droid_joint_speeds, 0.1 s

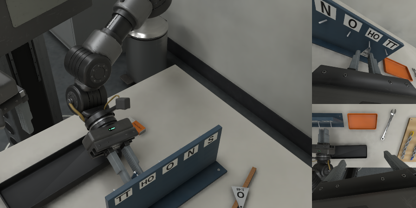R joints 145 39 -138 97 -78 39 135, 500 -395 263, 0 0 -100, 0 -100 0, 110. L joints 91 -21 -114 76 -52 -59 -1, 611 -197 65, 88 -27 -39, -18 -95 24, 23. Torso joints 627. Base. Camera 946 -551 750, -44 57 -70, 79 62 1

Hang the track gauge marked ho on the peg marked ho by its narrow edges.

[0.00, 0.00, 0.00, -0.01, 0.00, 0.00, 0.00, 0.00, -0.03, 0.01, 0.02, -0.01, 0.03, -0.02, -0.07, 0.82, 0.000, 0.000, 0.000, 0.00]
